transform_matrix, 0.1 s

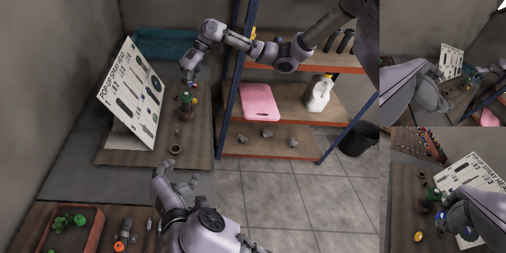R 508 -307 997, 0 0 -100, 56 83 0, 16, tips 15 31 124, 22 62 125, 5 62 125, -12 43 56, -28 40 51. L 430 192 1083, -23 -87 -43, -97 26 0, 53, tips 15 -13 125, 24 -80 126, 5 -81 125, -11 -40 66, -27 -38 59. Base. Camera 369 481 1563, 11 -68 -73, -98 -21 4
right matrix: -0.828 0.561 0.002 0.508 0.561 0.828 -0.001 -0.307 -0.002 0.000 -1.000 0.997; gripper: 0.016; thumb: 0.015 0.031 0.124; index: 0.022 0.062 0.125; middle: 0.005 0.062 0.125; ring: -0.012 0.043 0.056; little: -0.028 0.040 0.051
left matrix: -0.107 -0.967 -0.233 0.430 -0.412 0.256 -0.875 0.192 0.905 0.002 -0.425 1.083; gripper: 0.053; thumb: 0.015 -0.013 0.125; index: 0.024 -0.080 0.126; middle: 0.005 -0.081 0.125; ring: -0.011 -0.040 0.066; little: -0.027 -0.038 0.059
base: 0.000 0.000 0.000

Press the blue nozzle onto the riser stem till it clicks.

right matrix: -0.945 0.328 -0.002 0.524 0.328 0.945 0.002 -0.267 0.003 0.001 -1.000 1.016; gripper: 0.001; thumb: 0.020 0.064 0.109; index: 0.020 0.043 0.118; middle: 0.005 0.046 0.117; ring: -0.012 0.042 0.057; little: -0.027 0.039 0.051
left matrix: -0.107 -0.967 -0.233 0.430 -0.412 0.257 -0.874 0.192 0.905 0.002 -0.426 1.083; ring: -0.012 -0.041 0.065
